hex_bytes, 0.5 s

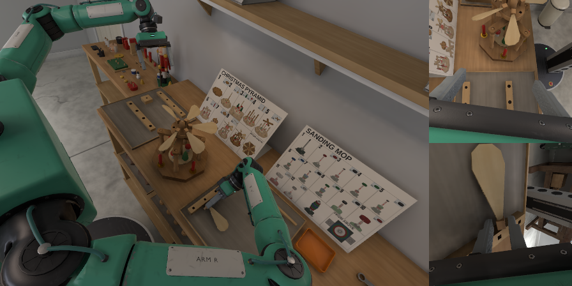R 93 736 334, -60 72 -36, -48 -68 -56, 24. L -175 444 801, 32 79 -53, -85 -1 -53, 110. Base. Camera 773, 11 74 66, 99 -14 0

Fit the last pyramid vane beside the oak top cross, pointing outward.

80780382E8108027FBFFF800800800800800800000800800800
